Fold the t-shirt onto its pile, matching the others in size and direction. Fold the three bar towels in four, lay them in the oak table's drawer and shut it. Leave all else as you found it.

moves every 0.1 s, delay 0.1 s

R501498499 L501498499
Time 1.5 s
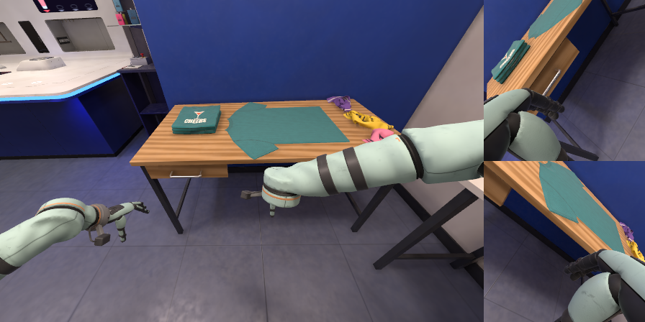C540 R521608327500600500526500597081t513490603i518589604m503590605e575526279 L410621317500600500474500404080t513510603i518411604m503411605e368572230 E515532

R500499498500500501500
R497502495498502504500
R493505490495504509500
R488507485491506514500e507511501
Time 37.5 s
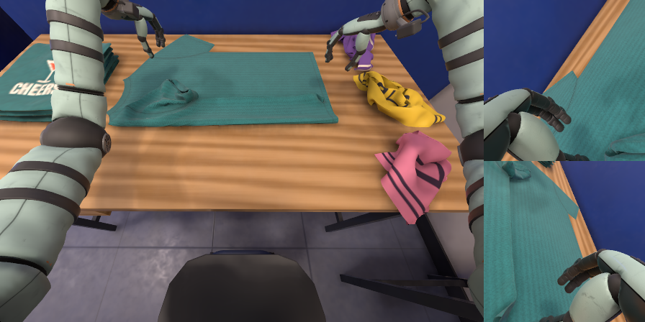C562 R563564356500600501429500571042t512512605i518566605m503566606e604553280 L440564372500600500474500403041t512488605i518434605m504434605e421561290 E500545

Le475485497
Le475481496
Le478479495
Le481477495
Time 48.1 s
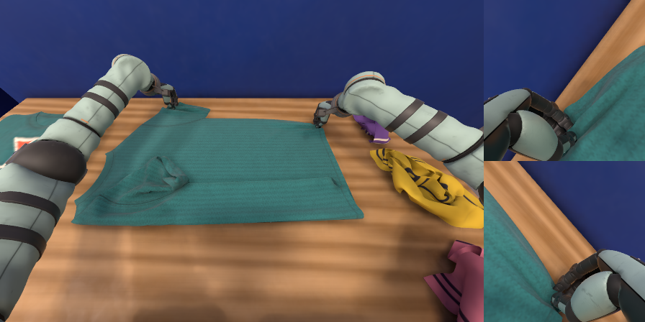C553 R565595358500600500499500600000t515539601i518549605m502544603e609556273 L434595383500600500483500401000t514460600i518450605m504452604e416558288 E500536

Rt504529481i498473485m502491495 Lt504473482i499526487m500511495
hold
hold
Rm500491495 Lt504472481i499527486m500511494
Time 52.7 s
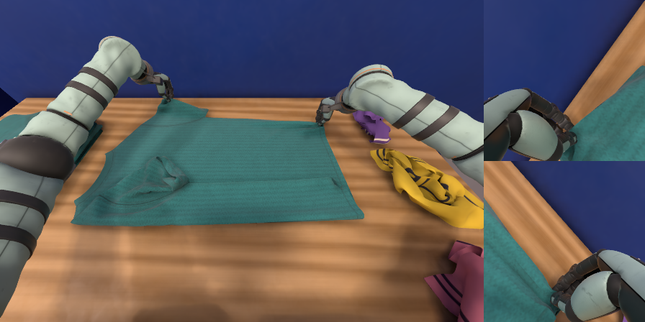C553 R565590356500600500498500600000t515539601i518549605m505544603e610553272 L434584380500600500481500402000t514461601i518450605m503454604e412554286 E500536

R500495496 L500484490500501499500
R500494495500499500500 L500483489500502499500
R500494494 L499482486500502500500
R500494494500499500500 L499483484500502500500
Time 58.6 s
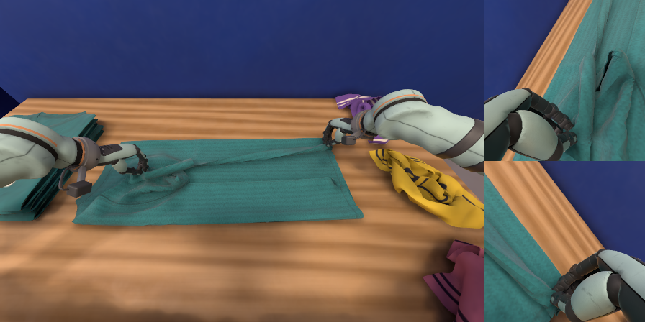C552 R566592334500600500481500598000t515539601i517549605m504543603e623550258 L434588306500600500451500413000t514461601i517450605m503454604e367550236 E500536

R501499492t498487503i500503500m499509502 L500499492t499513503i501497500m501493501
R500498489t498485503i502504500m499511502 L499498490t499516503i501496500m500492501
R499498487t498484502i501508500m500510501 L499498489t499516502i501493500m500492501
R499498486t499493501i501505501m500505501 L500497487t499508501i500496500m500496500
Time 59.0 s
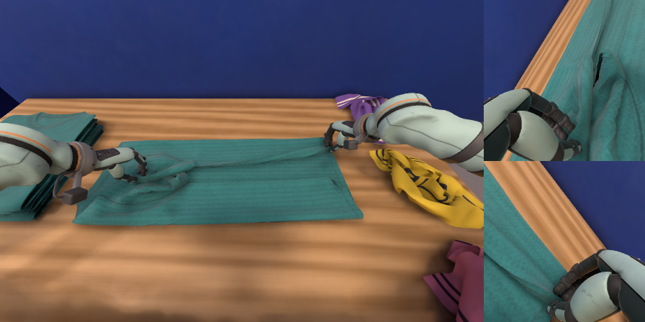C552 R565592330500600500481500598016t513525604i518553605m503554605e625548255 L434588302500600500451500413016t513475604i518446605m503446605e367547233 E500536

R500498485t500494500i500506500m500505500 L500497486t500505500i500495500m500495500
R499497483500499500500 L500496486500501500500t500503500i500496500m500496500
R499495482500497500500t500495500i500505500m500505500 L500493485500503500500t500505500i500494500m500494500
R499489482500495500500t500497500i500503500m500503500e501497495 L500488486500505500500e499492490
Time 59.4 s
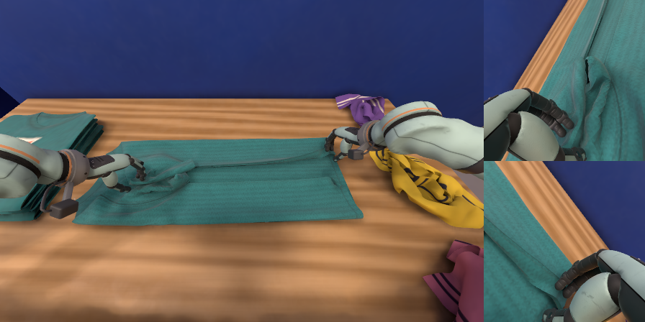C552 R565591323500600501479499598027t513520604i518559605m503559605e627545251 L434586296500600501449500414027t513480604i518441605m503441605e366541228 E500536

R499480484499493500500t500495500i500505500m500505500e504484490 L499480490499506500500t500505500i500495500m500495500e500495492
R500471488499491500500t500496500i500504500m500504500 L500474495499507500500t500504500i500496500m500496500e501492499
R500462493500491500500t500495500i500506500m500505500 L501471501500507500500t500505500i500495500m500495500e503483504
R500464497500491501500t500496500i500504500m500504500 L502473507500506500500e504476507
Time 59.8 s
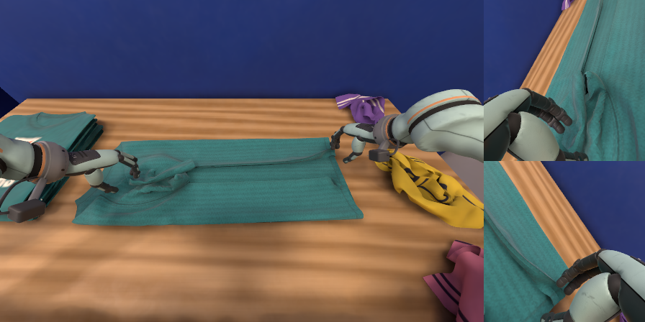C552 R565579318500600500468500595037t513515604i518564605m503564605e629537247 L435576294500600500441500419037t512485604i518435605m503435605e366537227 E500536

R500467503500491501500 L502475513500505500500e506473510
R500476504500493500500 L501482512500504500500e505481509
R500488502
R500496499 L499497499
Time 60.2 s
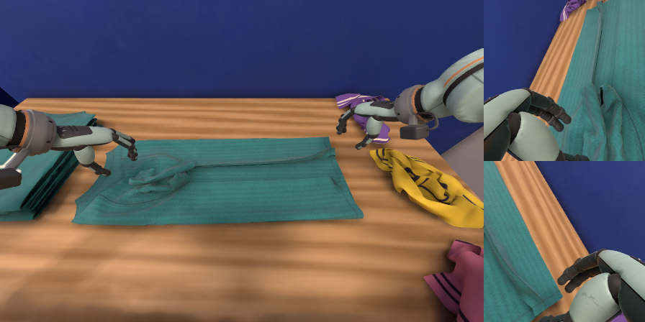C553 R565569319500600500459500591042t512512604i518567605m503567605e628534246 L435569299499600500436500423042t512488604i518433605m503433605e368529229 E500536

hold
hold
hold
hold
R501500500 L499500498
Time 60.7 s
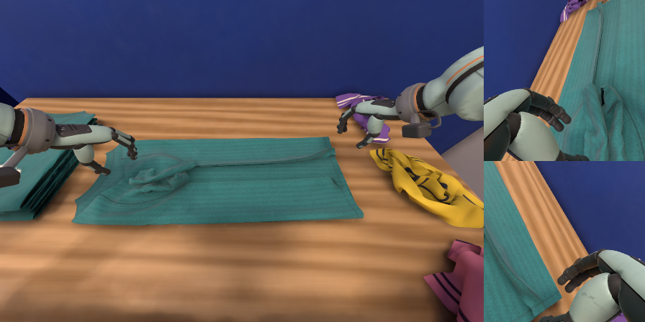C553 R565569318500600500459500591042t512512604i518567605m503567605e628534247 L435569299500600500436500423042t512488604i518433605m503433605e368529229 E500536

hold
hold
hold
R500495499 L499495497
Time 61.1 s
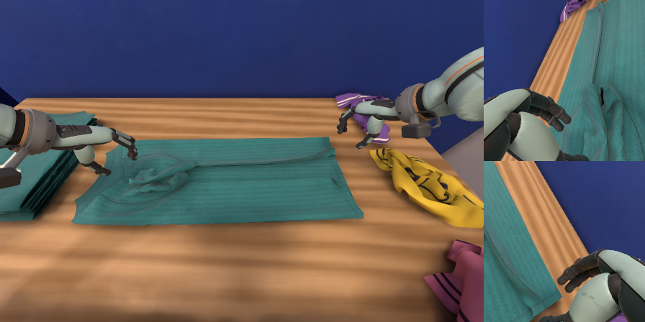C553 R565569319500600500459500591042t512512604i518567605m503567605e628534246 L435569299500600500436500423042t512488604i518433605m503433605e368529229 E500536

R500488498e499494501 L499488497e501487497
R500480497e498487499 L499480496501500499500e501482496
R500473497501500500500e497483499 L498474496e499486498
R500475497e497484500 L498476496e498492502
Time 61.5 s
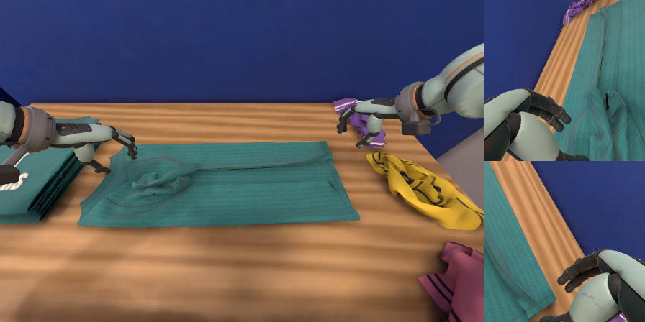C551 R565568322500600501459499591042t512512604i518567605m503567605e628535249 L435568302500600501436501423042t512488604i518433605m503433605e368528231 E500536

R500479499e497485500 L499479498e498495504
R500482501e497484500 L500482499e499494505
R500481500e497482499 L500481500e500491504
R500479499e497481499 L500478499e501487503
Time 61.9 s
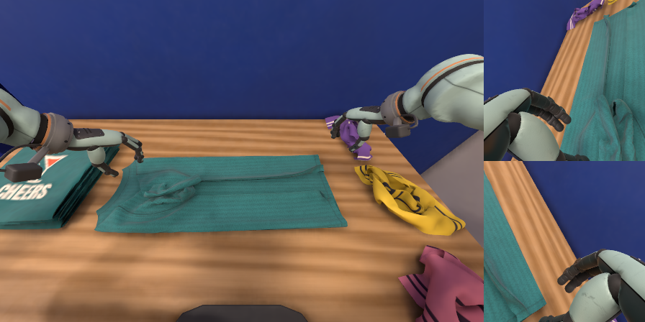C548 R565572329500600501459499591042t512512604i518567605m503567605e627540255 L435572308500600501436501423042t512488604i518433605m503433605e368536238 E500536

R500481499e497484500 L500480498e501487502
R500483500e497486500 L499483499e501488502
R500485500e496485500 L500485500e502488503
R500489500499500500500e497486500 L500489501500500501500e501487503
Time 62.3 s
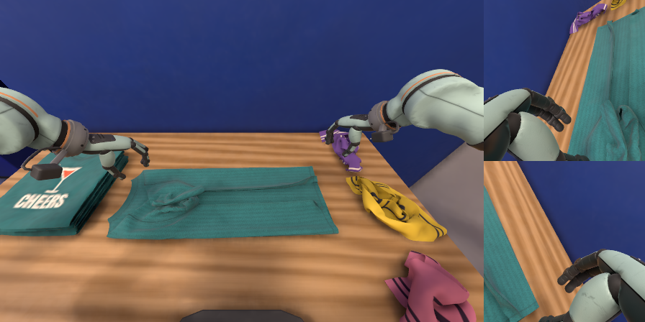C545 R565575335500600501459499591042t512512604i518567605m503567605e625543260 L435576315500600501436501423042t512488604i518433605m503433605e368541244 E500536

R500496500
hold
hold
hold
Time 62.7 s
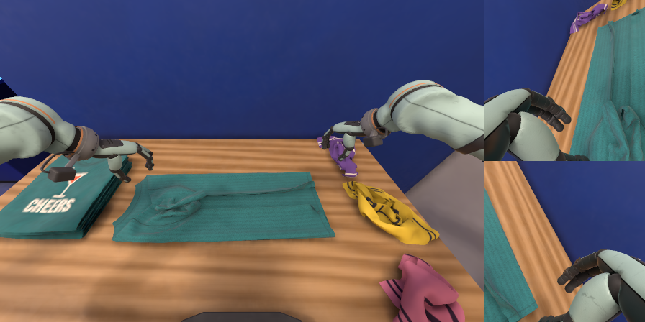C544 R565577336500600500459500591042t512512604i518567605m503567605e625544262 L435577316500600500436500423042t512488604i518433605m503433605e369542246 E500536

hold
E500502
E500516
E500536
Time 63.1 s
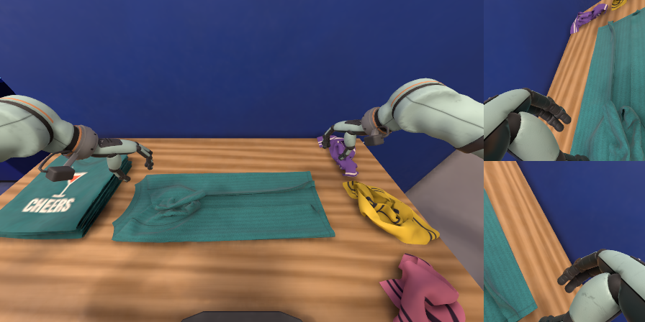C545 R565577336500600500459500591042t512512604i518567605m503567605e625544262 L435577316500600501436500423042t512488604i518433605m503433605e369541246 E500537

E500549
E500543
hold
hold
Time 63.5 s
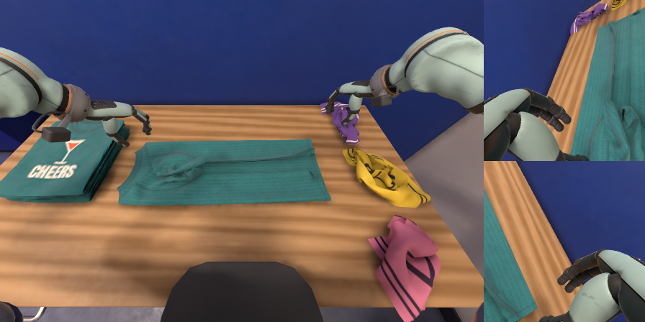C556 R565572339500600500459500591042t512512604i518567605m503567605e625539265 L435573319500600501436500423042t512488604i518433605m503433605e369537249 E500547

hold
hold
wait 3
B500495500
B499483501
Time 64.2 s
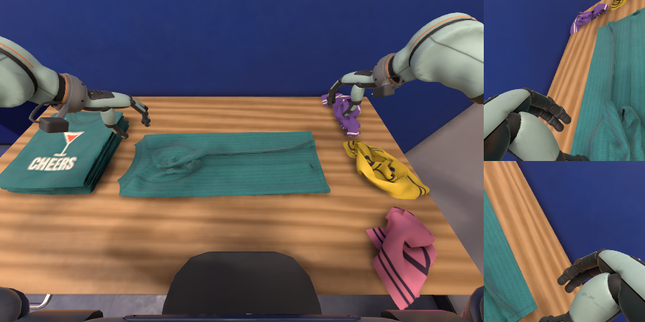C556 R565572340500600500459500591042t512512604i518567605m503567605e626539265 L435572319500600501436500423042t512488604i518433605m503433605e370536249 E500548

L503498499 B497468502
B496456502
B496450502
B496451502
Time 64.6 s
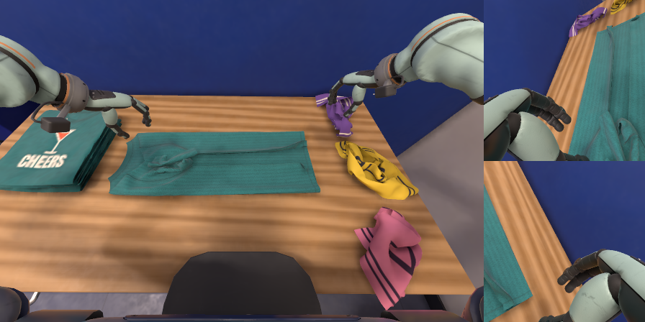C556 R566572339500600500459500591042t512512604i518567605m503567605e629539264 L436572319500600501436500423042t512488604i518433605m503433605e373537249 E500548

B496458502
B498471501
B499487500
hold
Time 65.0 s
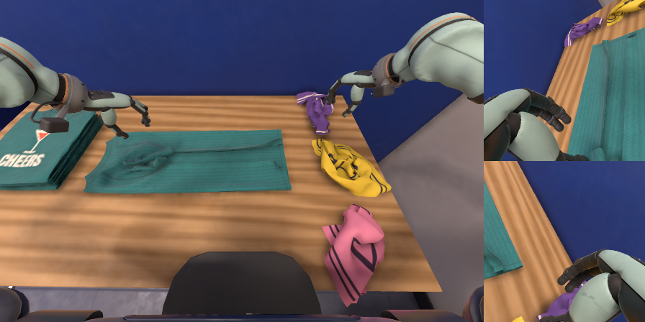C556 R564573340499600500459500591042t512512604i518567605m503567605e622539266 L434572320499600501436500423042t512488604i518433605m503433605e366537249 E500548

hold
hold
L504497498500500500500
hold
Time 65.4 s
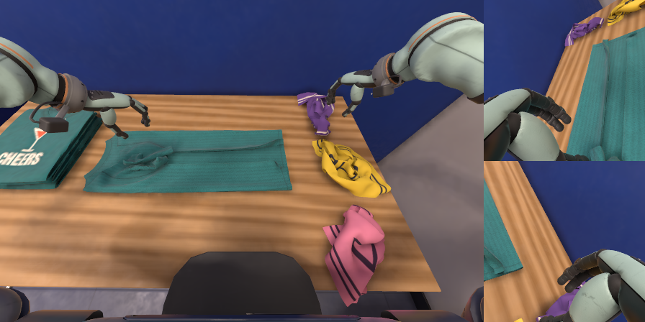C556 R565572340500600500459500591042t512512604i518567605m503567605e626539265 L435573319500600500436500423042t512488604i518433605m503433605e370537249 E500548

L502498499
hold
hold
hold
